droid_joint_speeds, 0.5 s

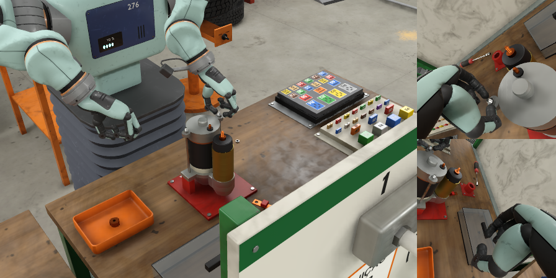R joints 128 88 -120 123 113 -41 23, 447 -219 252, 1 0 -100, 76 65 1, 6, tips 14 26 91, 15 53 92, 5 36 62. L joints 145 24 -130 121 101 -57 154, 419 49 178, 0 -1 -100, -92 -39 0, 6, tips 14 -26 90, 15 -53 92, 6 -37 62. Torso joints 278. Base. Camera 1133 -520 795, -64 48 -60, 62 79 -3

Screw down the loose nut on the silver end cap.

[0.00, -0.01, 0.00, 0.00, -0.01, 0.00, 0.02, 0.93, 0.000, 0.000, 0.000, 0.000, 0.000, 0.000, 0.000, 0.000, 0.000, 0.03, -0.31, -0.08, -0.46, 1.20, -0.40, 0.31, 1.00, -0.001, -0.009, 0.000, 0.000, 0.010, 0.000, 0.000, 0.000, 0.000, 0.000, 0.000, 0.000, 0.000]
